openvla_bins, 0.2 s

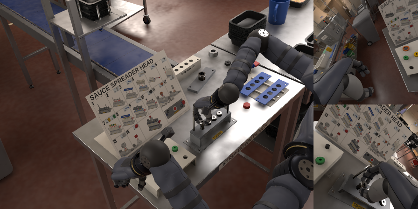R 183 67 1371, 8 75 66, -68 -45 58, 16, tips 15 31 124, 24 62 126, 6 63 125, -10 43 56, -22 42 51. L -70 230 999, 9 75 66, 87 26 -41, 36, tips 15 -21 124, 24 -72 126, 7 -72 125, -10 -40 66, -21 -39 60. Base. Camera 1070, -9 -75 -66

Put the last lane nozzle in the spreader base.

130 136 135 128 128 128 5 128 128 128 128 128 128 128 128 128 128 128 128 128 128 128 128 128 128 128 128 128 96 128 128 128 128 128 128 128 128 128 128 128 128 128 128 128 128 128 128
